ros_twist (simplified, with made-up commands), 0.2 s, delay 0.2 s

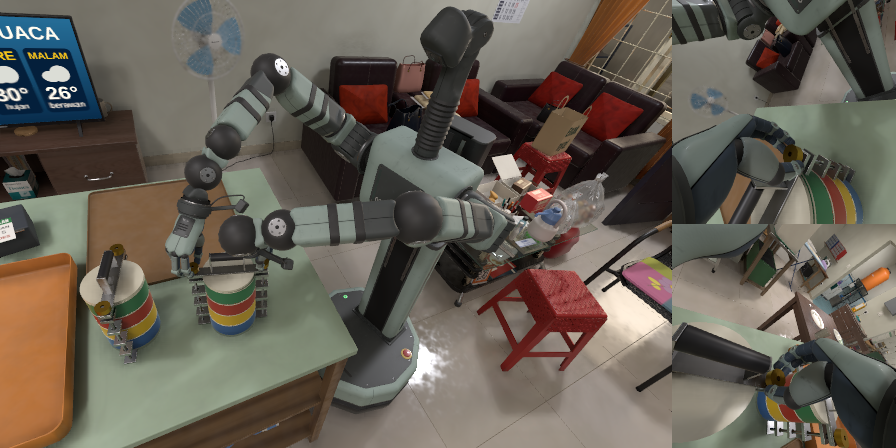R 602 -160 213, -1 0 -100, 88 48 -1, 20, tips 12 24 104, 20 56 105, 6 57 106, -8 35 48. L 478 -82 214, -1 -1 -100, 77 63 -1, 20, tips 13 -23 104, 20 -56 105, 5 -56 105, -9 -35 49. Base. Camera 775 330 810, -59 -45 -67, -71 69 15

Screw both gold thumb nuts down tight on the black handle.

right_twist: {linear: {x: 0.000, y: 0.002, z: 0.003}, angular: {x: 0.01, y: 0.00, z: 1.15}}
right_gripper: {position: 0.023}
right_thumb: {thumb_x: -0.001, thumb_y: -0.005, thumb_z: 0.000}
right_index: {index_x: 0.000, index_y: 0.006, index_z: 0.002}
right_middle: {middle_x: 0.000, middle_y: 0.000, middle_z: 0.000}
right_ring: {ring_x: 0.000, ring_y: 0.000, ring_z: 0.000}
left_twist: {linear: {x: -0.004, y: 0.004, z: -0.003}, angular: {x: 0.00, y: 0.00, z: 1.19}}
left_gripper: {position: 0.023}
left_thumb: {thumb_x: -0.003, thumb_y: 0.007, thumb_z: 0.001}
left_index: {index_x: -0.002, index_y: -0.005, index_z: 0.001}
left_middle: {middle_x: 0.000, middle_y: 0.000, middle_z: 0.000}
left_ring: {ring_x: 0.000, ring_y: 0.000, ring_z: 0.000}
cmd_vel: {linear: {x: 0.000, y: 0.000}, angular: {z: 0.00}}
